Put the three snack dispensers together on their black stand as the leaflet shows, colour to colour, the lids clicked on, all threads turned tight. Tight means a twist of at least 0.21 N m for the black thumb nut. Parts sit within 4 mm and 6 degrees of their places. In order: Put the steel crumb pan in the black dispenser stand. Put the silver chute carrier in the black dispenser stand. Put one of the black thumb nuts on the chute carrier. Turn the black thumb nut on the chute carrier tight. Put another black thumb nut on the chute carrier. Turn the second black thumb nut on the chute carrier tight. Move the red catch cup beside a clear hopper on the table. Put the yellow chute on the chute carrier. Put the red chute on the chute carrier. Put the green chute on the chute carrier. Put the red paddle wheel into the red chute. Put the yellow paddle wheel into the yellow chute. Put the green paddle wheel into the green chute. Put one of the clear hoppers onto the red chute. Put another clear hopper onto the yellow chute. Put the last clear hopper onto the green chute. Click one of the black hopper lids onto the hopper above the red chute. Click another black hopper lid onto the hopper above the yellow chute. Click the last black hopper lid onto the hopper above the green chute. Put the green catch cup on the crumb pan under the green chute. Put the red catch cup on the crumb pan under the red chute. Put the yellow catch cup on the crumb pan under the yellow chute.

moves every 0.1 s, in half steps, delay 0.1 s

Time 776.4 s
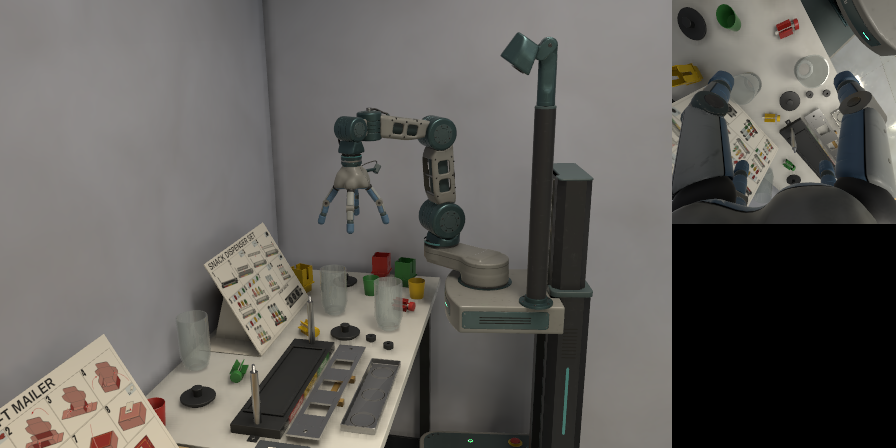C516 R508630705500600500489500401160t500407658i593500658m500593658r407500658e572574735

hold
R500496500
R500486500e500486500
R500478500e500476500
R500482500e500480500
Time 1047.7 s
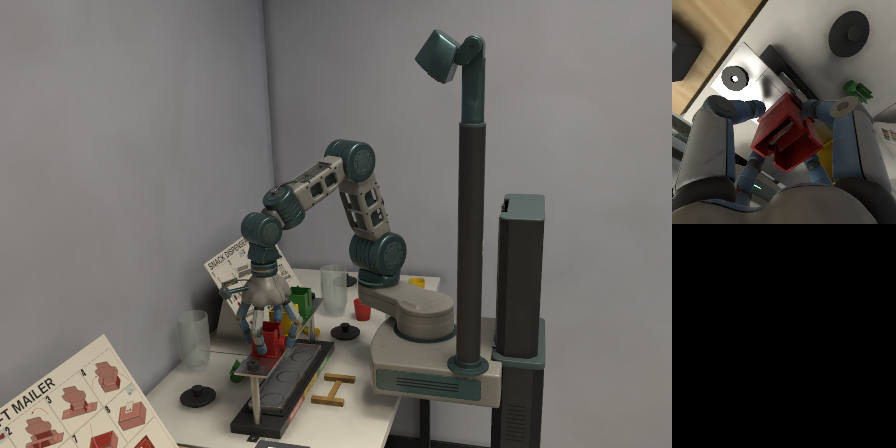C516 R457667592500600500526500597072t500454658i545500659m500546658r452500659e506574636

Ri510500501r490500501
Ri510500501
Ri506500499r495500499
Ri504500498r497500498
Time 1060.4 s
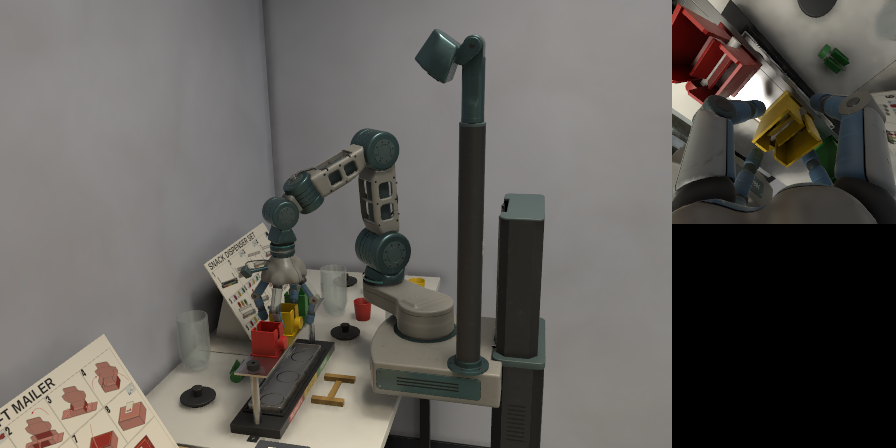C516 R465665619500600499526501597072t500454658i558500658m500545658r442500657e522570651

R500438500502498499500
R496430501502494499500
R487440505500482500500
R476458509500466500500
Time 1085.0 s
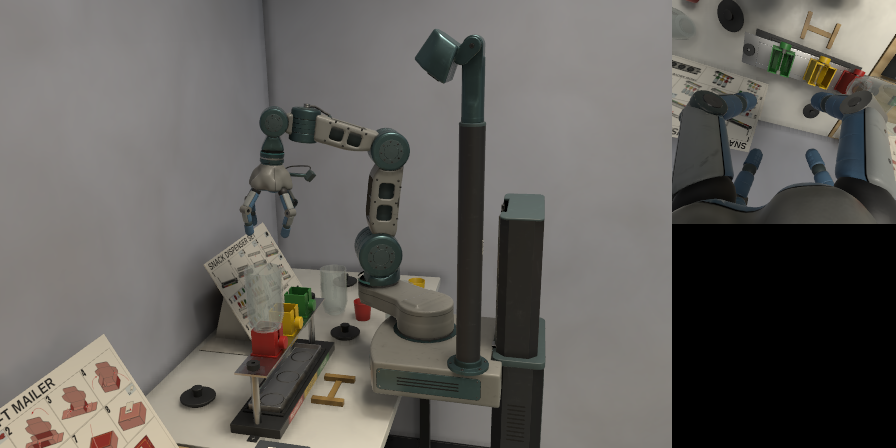C516 R455616647489599499430492429100t500440657i560500657m500560657r441500657e530570651

R567554616499538496500e566500525
R578556610499538496500e570500517
R590556604501538496500e572500510
R597556593501538496500e572500506
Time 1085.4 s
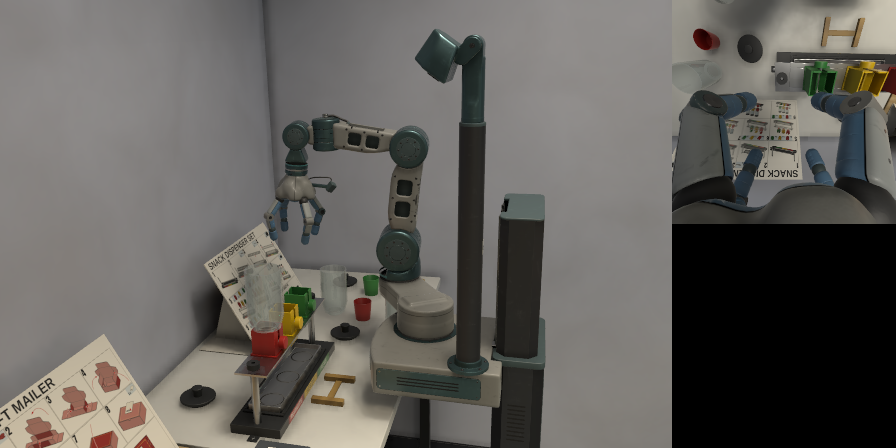C516 R471629671492600501412493452100t500440657i560500657m500560657r441500657e544570657

R603556580499538496500e572502500
R609556567499536496500e571502491
R611554556499534496500e569500484
R609550544499534496500e563498480
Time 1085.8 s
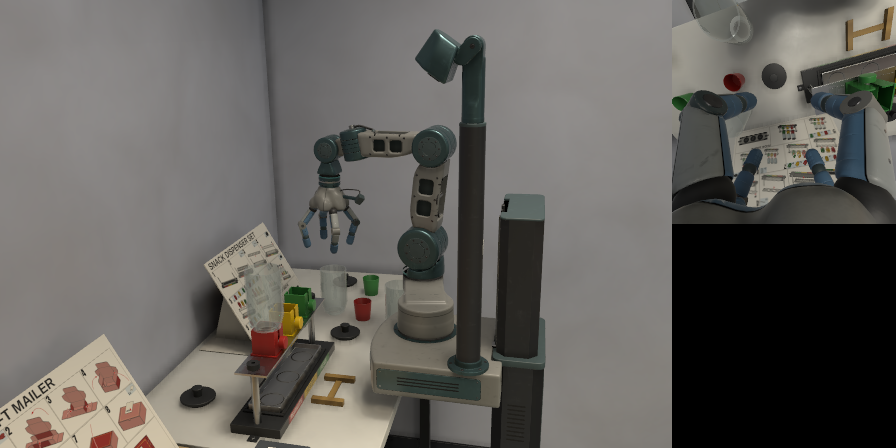C516 R496643689496600502402496481100t500440657i560500657m500560657r441500657e563570656

R607546532499534496500e560500477
R603544521499530496500e554500472
R596542512499528496500e549500470
R587538505499526498500e542500470
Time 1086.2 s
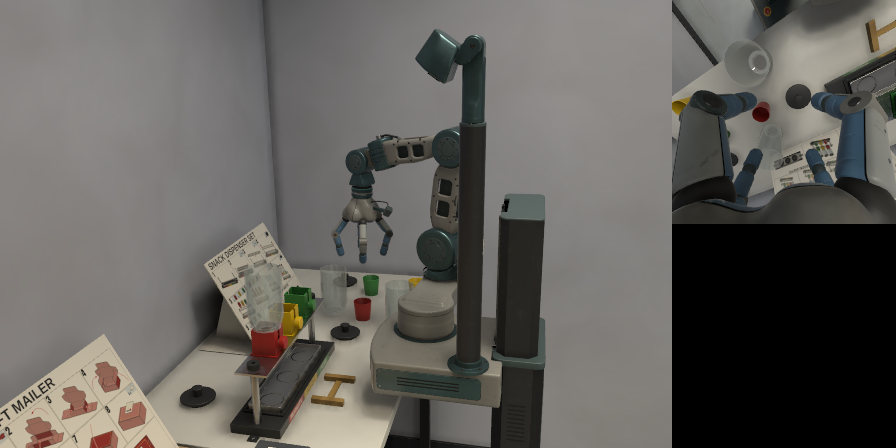C516 R516651694498600501400498502100t500440657i560500657m500560657r441500657e572570652

R578534500499524498500e537500472
R570528494499520498500
R559524494499516498500
R547520494499514498500
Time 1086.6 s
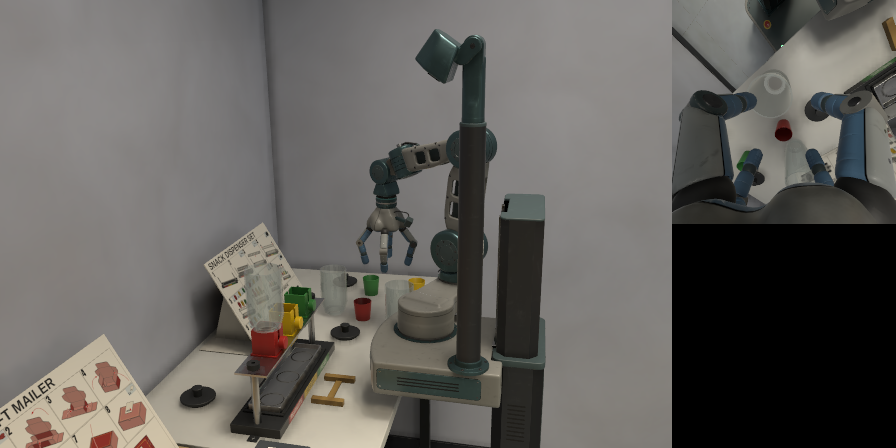C516 R534659694499600501402499520100t500440657i560500657m500560657r441500657e582570645

R536514494499512498500
R525510493499508498500
R514506497
hold
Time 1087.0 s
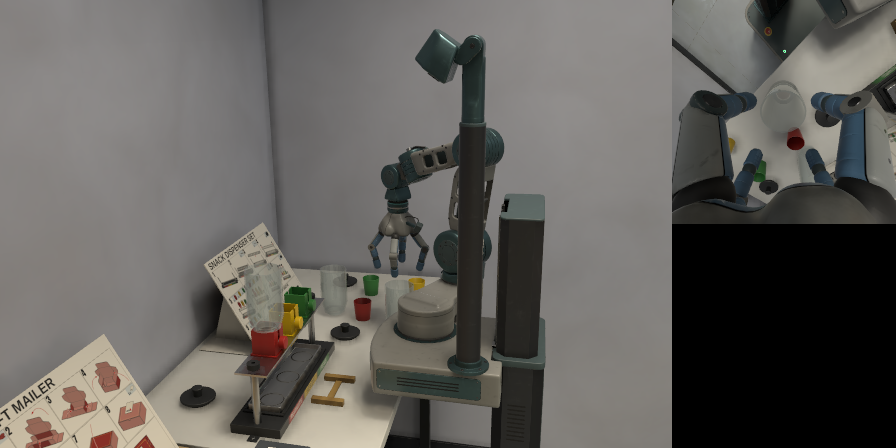C516 R540661693500600500403500526100t500440657i560500657m500560657r441500657e584571642

hold
hold
hold
R500516500
R500532500
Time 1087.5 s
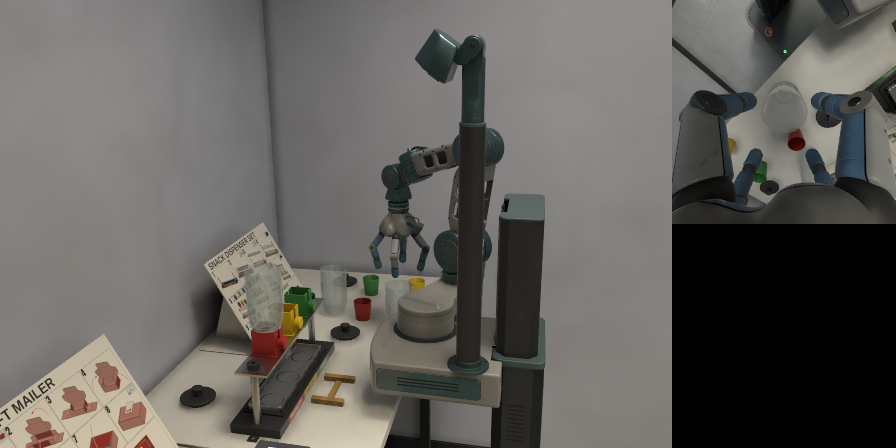C516 R540662693500600500403500526100t500440657i560500657m500560657r441500657e584571642

R500536500
R500530500
R501516497
R500504500500502500500
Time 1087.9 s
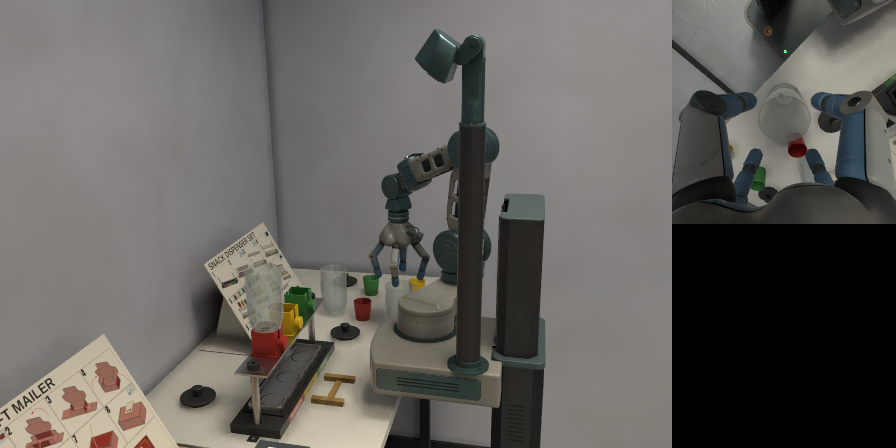C516 R540669693500600500403500526100t500440657i560500657m500560657r441500657e582570644

R500500500
hold
R500502500
R499512498
R499522498500498500500
